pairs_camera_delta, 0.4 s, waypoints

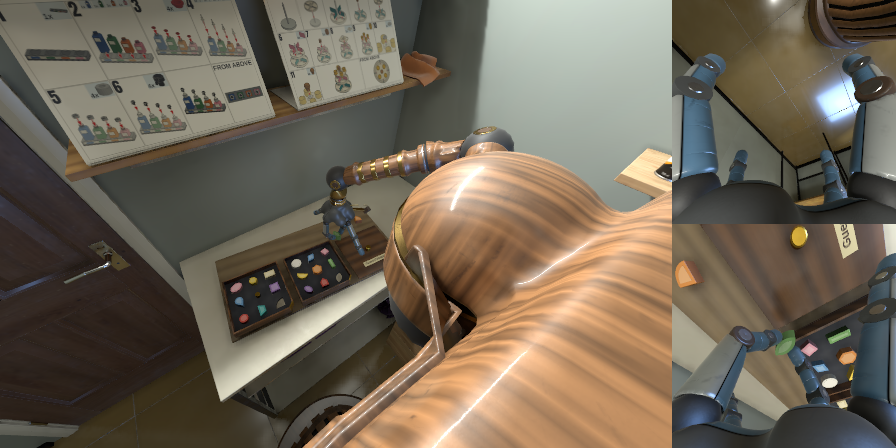R 6 39 1005, -1 67 74, -75 49 -45, 19, tips 0 -17 179, 140 0 163, 0 22 179, -143 0 160. L -459 762 99, 0 68 73, 68 -53 50, 195, tips 0 110 179, 110 0 179, 0 -110 179, -110 0 179. Base. Head -47 47. Camera 856, 0 -68 -73

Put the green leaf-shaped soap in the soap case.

R: position x=+5 y=+76 z=-70 rotation rx=-0.5 ry=+20.6 rz=+22.4 grip=-3 thumb thumb_x=+0 thumb_y=+1 thumb_z=+0 index index_x=+5 index_y=+0 index_z=-4 middle middle_x=+0 middle_y=-1 middle_z=-1 ring ring_x=+0 ring_y=+0 ring_z=+0 | L: position x=+0 y=+0 z=+0 rotation rx=+0.0 ry=+0.1 rz=-0.1 | base forward=+0 left=+0 turn_left=+0.0 | head pan=+0.1 tilt=+0.0
